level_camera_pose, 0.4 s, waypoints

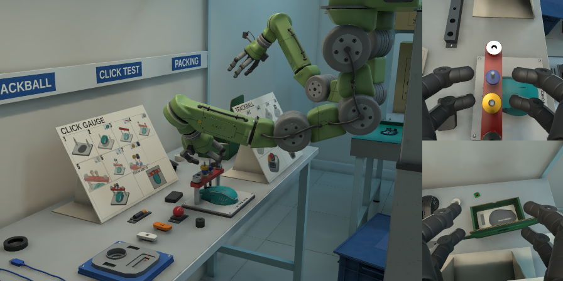R 115 197 1882, -57 74 35, 53 0 85, 74, tips 18 -45 146, 18 45 147, -18 45 147, -18 -45 147. L -6 428 1386, 30 74 60, 89 0 -45, 40, tips 19 28 131, 18 -28 131, -18 -28 131, -18 28 131. Base. Camera 562, 0 25 97, 100 -1 0
R529549720443574535553500585074t500500500i500500500m500500500r500500500 L498607597530574560589500455040t500500500i500500500m500500500r500500500 B500500500

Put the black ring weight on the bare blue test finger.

R529549720443574535553500585075m500499500 L497602587540584536565501424026t500492498i500509497m500509497r500490497
